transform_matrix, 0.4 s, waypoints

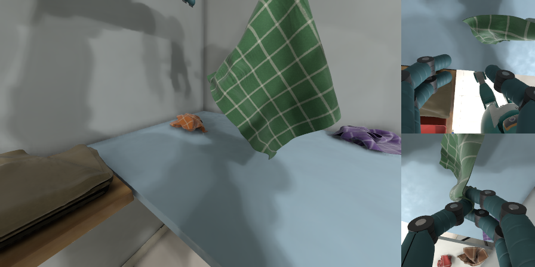R 531 -87 363, 11 -2 -99, 99 -1 11, 0, tips 0 -2 144, 12 5 148, -12 -2 146. L 547 82 342, 1 -5 -100, -39 -92 5, 40, tips 0 30 145, 12 -28 146, -12 -28 147. Base. Head 10 22. Camera 193 16 173, 91 16 -38, 17 -98 0
right matrix: 0.009 0.994 0.107 0.531 1.000 -0.007 -0.016 -0.087 -0.015 0.107 -0.994 0.363; gripper: 0.000; thumb: 0.000 -0.002 0.144; index: 0.012 0.005 0.148; middle: -0.012 -0.002 0.146
left matrix: 0.919 -0.394 0.005 0.547 -0.393 -0.918 -0.052 0.082 0.025 0.046 -0.999 0.342; gripper: 0.040; thumb: 0.000 0.030 0.145; index: 0.012 -0.028 0.146; middle: -0.012 -0.028 0.147
base: 0.000 0.000 0.000
head: 0.174 0.385

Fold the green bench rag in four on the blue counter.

right matrix: 0.010 0.982 0.187 0.531 1.000 -0.007 -0.018 -0.089 -0.016 0.187 -0.982 0.375; thumb: 0.000 0.022 0.128; index: 0.012 -0.021 0.133; middle: -0.012 -0.022 0.133
left matrix: 0.904 -0.427 0.001 0.547 -0.426 -0.901 -0.088 0.080 0.038 0.079 -0.996 0.348; gripper: 0.041; thumb: 0.000 0.029 0.145; index: 0.012 -0.029 0.146; middle: -0.012 -0.029 0.147
